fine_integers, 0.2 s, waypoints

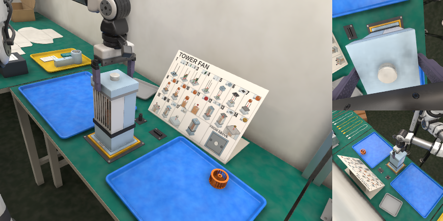R 537 -100 250, 1 0 -100, -97 23 -1, 110. Base. Camera 36 -550 607, 74 38 -56, 52 -84 13
53657,-10029,24988,-19471,24505,-99,11000,0,0,0

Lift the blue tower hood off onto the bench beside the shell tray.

53666,-10030,24841,-19470,24511,-117,7000,-12,7,0
